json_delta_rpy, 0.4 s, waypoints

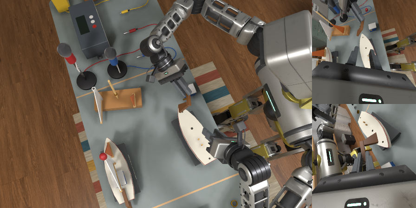R 363 -125 167, -41 70 -58, 68 -18 -71, 11. L 336 52 226, 19 -69 -70, -88 19 -43, 32. Base. Camera 513 203 1034, -4 -34 -94, -97 25 -5

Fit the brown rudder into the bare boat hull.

{"right": {"position": {"x": -11.9, "y": 75.2, "z": 20.0}, "rotation": {"roll": -1.0, "pitch": 15.8, "yaw": -6.6}, "grip": 0.00}, "left": {"rotation": {"roll": -0.2, "pitch": 0.1, "yaw": 0.0}, "grip": 0.30}, "base": {"forward": -0.3, "left": 0.0, "turn_left": 0.0}}
